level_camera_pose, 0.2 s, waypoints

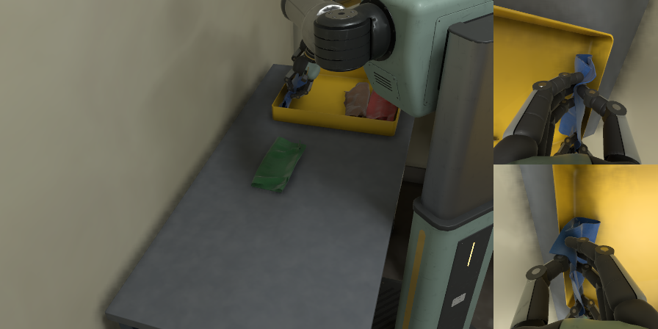R 136 916 1745, -39 92 11, 88 40 -24, 0, tips 0 -9 144, 23 -7 143, 0 8 148, -23 -2 145. L 102 922 1597, -38 92 11, -88 -40 25, 1, tips 0 11 144, 23 2 143, 0 -7 148, -23 0 145. Base. Camera 998, -4 61 79, 100 7 0
R534729686461592511588540476000t500500500i500500500m500500500r500500500 L525730649462592511412460525001t500500500i500500500m500500500r500500500 B500500500

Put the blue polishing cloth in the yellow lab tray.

R538730686462592512588540473000t500512494i500499499m500488495r500496498 L527732648462592512412460528000t500488495m500512495r500505498
